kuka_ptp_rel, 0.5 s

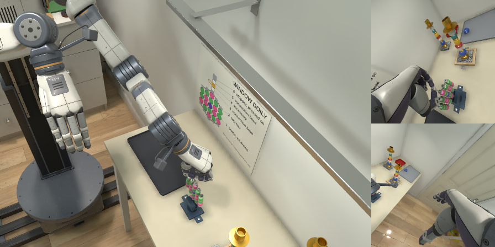R joints 102 2 -81 73 -116 90 -111, 618 91 494, 0 0 -100, 100 0 0, 96, tips 15 -12 123, 21 106 124, 4 106 125, -13 107 122, -28 104 102. L joints 44 21 -18 64 -3 -80 50, 700 390 189, -2 6 -100, -70 -72 -2, 2, tips 18 -34 106, 19 -58 108, 7 -44 66, -10 -42 58, -21 -41 53. Torso joints 847. Camera 1181 33 1095, -57 35 -74, 47 88 6

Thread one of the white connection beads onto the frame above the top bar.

L: PTP_REL {A1 -0.69, A2 -0.51, A3 -0.18, A4 -1.97, A5 -0.60, A6 2.37, A7 0.88}
L: GRIP(0.0)
